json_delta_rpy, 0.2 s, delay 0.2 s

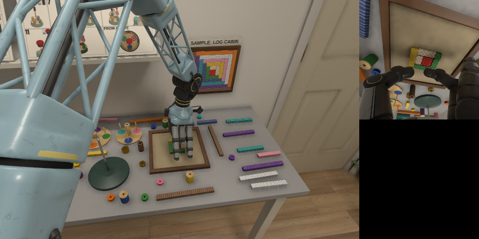R 716 15 52, -10 16 -98, -84 -55 0, 20, tips 0 -23 158, 30 113 167, 0 21 160, -30 119 162. Camera 92 -165 679, 75 19 -63, 25 -97 1

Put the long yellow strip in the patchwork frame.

{"arm": {"position": {"x": -13.6, "y": 13.0, "z": 6.5}, "rotation": {"roll": -0.7, "pitch": -2.0, "yaw": 14.4}, "grip": 0.35, "thumb": {"thumb_x": 0.0, "thumb_y": -6.8, "thumb_z": 5.1}, "index": {"index_x": 0.0, "index_y": 2.4, "index_z": -1.0}, "middle": {"middle_x": 0.0, "middle_y": 6.3, "middle_z": 5.0}, "ring": {"ring_x": 0.0, "ring_y": 1.3, "ring_z": -0.6}}}
